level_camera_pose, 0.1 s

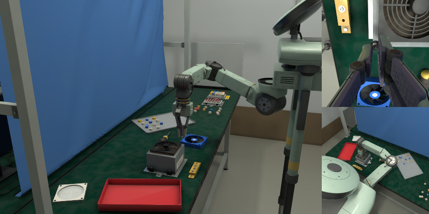R 92 557 1292, 0 100 0, -94 0 35, 7. Base. Camera 712, -1 31 95, 100 2 0
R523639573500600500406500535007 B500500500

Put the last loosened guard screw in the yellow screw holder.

R532644567500600500406500535006
